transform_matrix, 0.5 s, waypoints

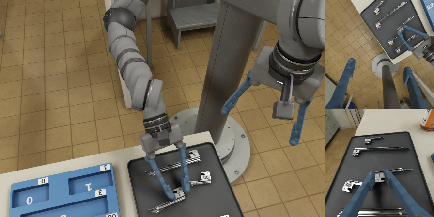R 593 175 25, 36 67 -64, 88 -47 0, 24. L 458 262 257, 0 0 -100, 15 -99 0, 124. Camera 830 295 731, -47 -35 -81, -61 79 2
right matrix: 0.305 0.881 0.362 0.593 0.566 -0.473 0.675 0.175 0.766 -0.001 -0.643 0.025; gripper: 0.024
left matrix: 0.989 0.145 0.000 0.458 0.145 -0.989 0.000 0.262 0.000 0.000 -1.000 0.257; gripper: 0.124

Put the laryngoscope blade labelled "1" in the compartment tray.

right matrix: 0.317 0.877 0.362 0.599 0.560 -0.481 0.674 0.164 0.765 -0.011 -0.644 0.052; gripper: 0.014
